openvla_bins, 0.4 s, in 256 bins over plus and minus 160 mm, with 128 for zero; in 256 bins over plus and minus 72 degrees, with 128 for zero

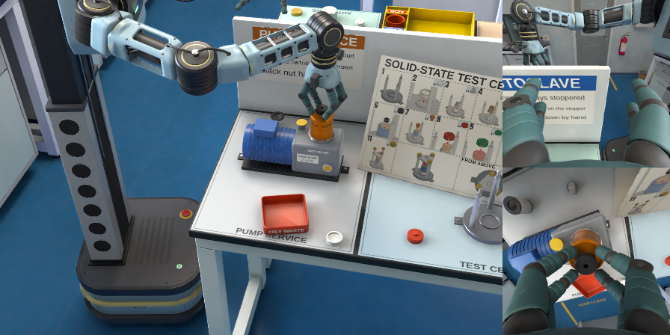R 175 -147 1726, 4 74 67, 84 34 -42, 22, tips 18 -19 131, 19 19 131, -19 19 131, -19 -19 131. L 28 -457 1938, -24 73 -64, -97 -13 22, 112, tips 19 66 131, 19 -66 131, -19 -66 131, -19 66 131. Base. Camera 2050, -5 -74 -67

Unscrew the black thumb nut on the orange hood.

127 128 128 131 191 185 50 128 128 128 128 128 128 128 128 128 128 128 128 128 128 128 128 128 128 255 128 128 128 128 128 128 128 128 128 128 128 128 128 128 128
